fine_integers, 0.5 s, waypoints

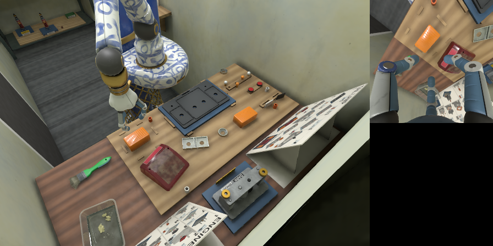R 334 -344 968, -1 0 -100, 100 5 -1, 59, tips 0 -37 147, 32 19 147, -32 19 147. Base. Camera 828 -570 1574, -43 45 -79, 74 67 -2
33382,-34424,96788,-21618,-22719,41,5868,0,-3705,14670,3247,1871,14678,-3250,1868,14678,0,0,0

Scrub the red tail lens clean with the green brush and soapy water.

33397,-34390,96793,-21616,-22721,45,5823,0,-3703,14676,3216,1834,14722,-3220,1830,14722,412,-10577,-1160
